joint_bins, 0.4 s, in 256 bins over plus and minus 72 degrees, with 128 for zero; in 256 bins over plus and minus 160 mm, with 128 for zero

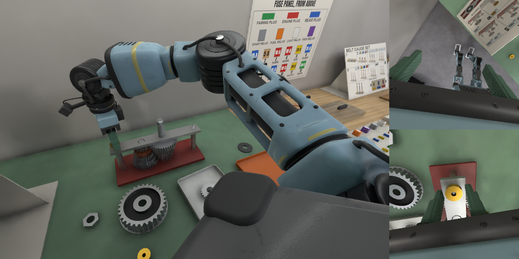R joints 134 34 -117 73 -70 80 145, 609 -273 135, 1 -1 -100, 93 -37 1, 39. L joints 5 144 44 95 141 -94 37, 425 261 398, 0 0 -100, 0 -100 0, 110. Torso joints 428. Base. Head -54 36. Camera 154 -71 494, 48 -65 -58, -81 -59 0

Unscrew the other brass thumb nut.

128 128 128 128 128 128 128 0 128 128 128 128 128 128 128 255 128 128 128 128 128 128
